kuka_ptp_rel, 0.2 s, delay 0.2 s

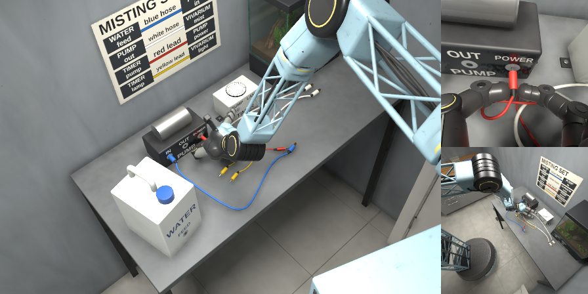R joints 6 84 23 92 3 -42 53, 861 195 41, 75 20 -64, 32 -95 7, 9, tips 0 -18 158, 30 124 157, 0 14 160, -30 124 157. Torso joints 782. Camera -18 392 1106, 61 -17 -78, -36 -93 -8

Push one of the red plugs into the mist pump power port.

GRIP(0.0)
SET_thumb({thumb_x 0.0, thumb_y 8.5, thumb_z -3.7})
SET_index({index_x 0.0, index_y -2.8, index_z 2.1})
SET_middle({middle_x 0.0, middle_y -6.0, middle_z -5.7})
SET_ring({ring_x 0.0, ring_y -3.4, ring_z 2.9})
